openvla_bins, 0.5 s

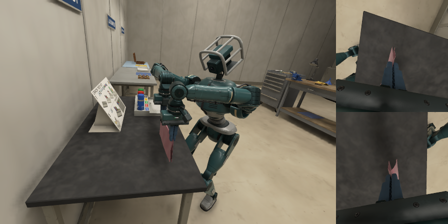R -28 21 851, -9 92 38, 97 0 23, 2. L 19 110 659, -9 91 40, -97 1 -24, 2. Base. Camera 541, 8 -91 -40

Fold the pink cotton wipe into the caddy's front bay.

95 103 164 133 75 105 2 141 99 182 134 76 105 3 128 128 128
